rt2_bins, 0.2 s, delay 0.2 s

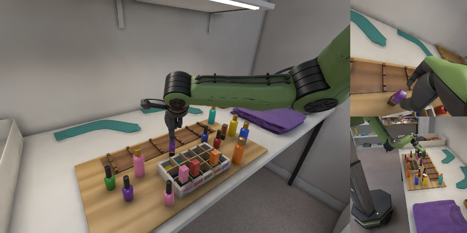R 394 -487 108, -3 -1 -100, 14 -99 0, 18, tips 15 24 124, 15 70 125, 7 43 74, -10 40 66. Base. Camera 343 -15 418, 8 -89 -45, -99 -11 3

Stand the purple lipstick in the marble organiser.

0 128 128 128 128 128 128 207 128 128 128 128 128 128 128 128 128 128 128 128 128 128 128
